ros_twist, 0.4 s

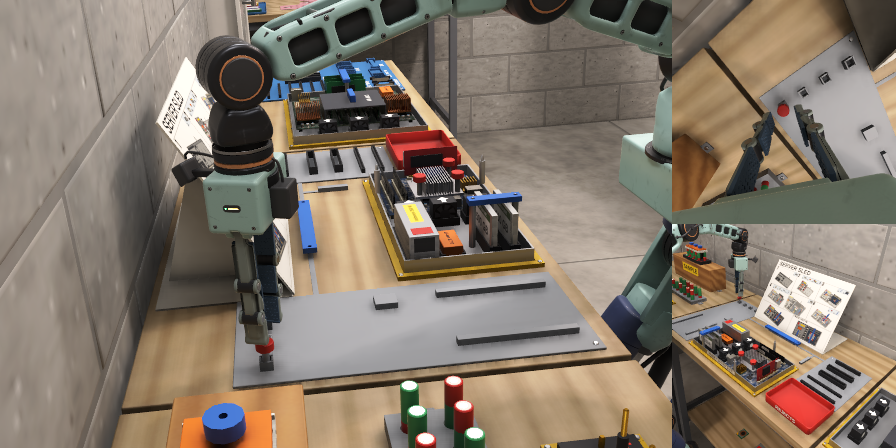R 670 229 71, -1 0 -100, -34 -94 0, 37. Base. Camera 637 1000 511, -7 -92 -40, -99 10 -6

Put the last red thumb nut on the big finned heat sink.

twist: {linear: {x: 0.002, y: -0.002, z: -0.011}, angular: {x: 0.00, y: -0.02, z: -0.02}}
gripper: {position: 0.037}
cmd_vel: {linear: {x: 0.000, y: 0.000}, angular: {z: 0.000}}
